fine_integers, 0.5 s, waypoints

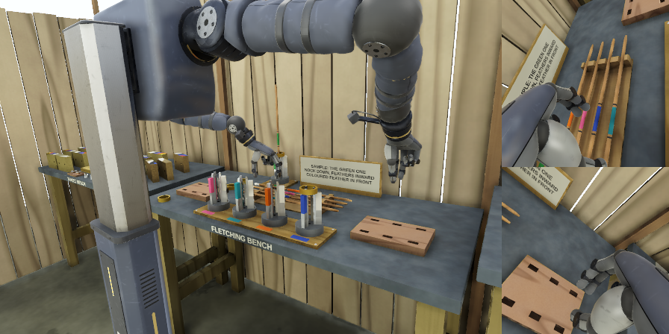R 449 -454 964, 0 0 -100, 100 7 0, 28, tips 15 26 124, 23 68 125, 7 69 126, -10 40 66, -22 39 59. L 482 43 894, -1 -2 -100, -66 75 -1, 68, tips 15 -6 124, 23 -89 126, 6 -88 125, -10 -40 66, -21 -39 59. Base. Camera -421 -744 1221, 70 67 -24, 68 -73 -6
44876,-45408,96416,-21470,-22930,4,2785,1457,2554,12405,2338,6806,12504,674,6872,12554,-969,4032,6585,-2169,3936,5927,48182,4332,89433,11025,-29223,215,6763,1475,-560,12413,2333,-8863,12553,640,-8782,12511,-984,-4034,6597,-2147,-3870,5943,0,0,0

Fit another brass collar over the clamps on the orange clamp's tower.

44868,-45406,96415,-21473,-22931,16,2776,1469,2542,12407,2336,6810,12502,672,6876,12551,-970,4035,6599,-2151,3937,5930,53219,23819,84599,12317,-28802,19,6763,1476,-618,12413,2327,-8858,12556,636,-8801,12513,-987,-4052,6553,-2086,-3869,5862,1,0,-1
